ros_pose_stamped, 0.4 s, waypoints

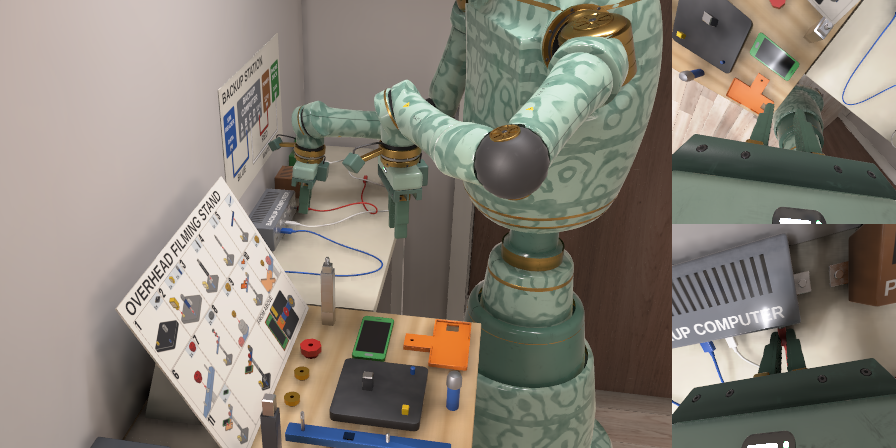R 433 -281 29, 11 -4 -99, -37 -93 -1, 9. L 338 177 207, 0 0 -100, 0 -100 0, 28. Base. Camera 656 1329 846, -16 -87 -47, -98 19 -1
right_pose: {position: {x: 0.4329, y: -0.2808, z: 0.0287}, orientation: {x: 0.980, y: -0.188, z: 0.057, w: 0.007}}
right_gripper: {position: 0.0088}
left_pose: {position: {x: 0.3379, y: 0.1767, z: 0.2071}, orientation: {x: 1.000, y: 0.001, z: 0.001, w: 0.002}}
left_gripper: {position: 0.0284}
base: {forward: 0.0000, left: 0.0000, turn_left: 0.000}

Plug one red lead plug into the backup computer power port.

right_pose: {position: {x: 0.4423, y: -0.2846, z: 0.0287}, orientation: {x: 0.979, y: -0.193, z: 0.061, w: 0.011}}
right_gripper: {position: 0.0000}
left_pose: {position: {x: 0.3377, y: 0.1765, z: 0.2072}, orientation: {x: 1.000, y: 0.000, z: 0.000, w: 0.000}}
base: {forward: -0.0002, left: 0.0001, turn_left: -0.001}
